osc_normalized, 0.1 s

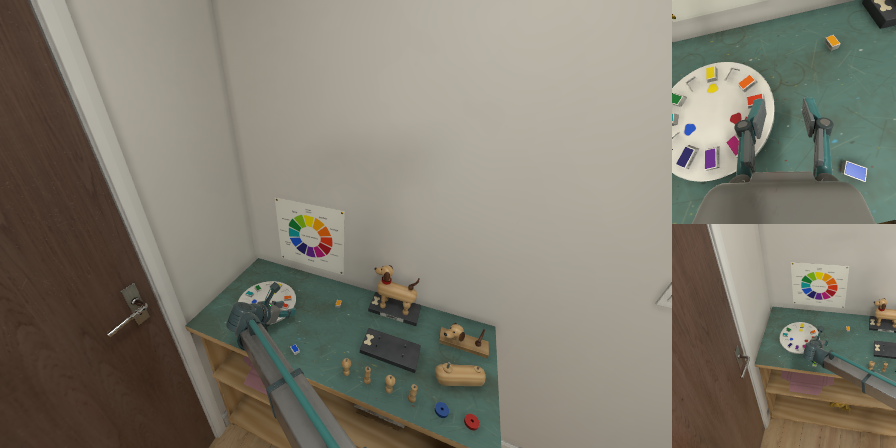R 674 676 80, 81 -13 -57, -19 -98 -4, 47. Base. Camera 38 205 894, 79 34 -51, 39 -92 0

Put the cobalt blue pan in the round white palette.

[-0.101, -0.091, -0.007, -0.002, 0.003, -0.089, 0.02, 0.000, 0.000, 0.000]
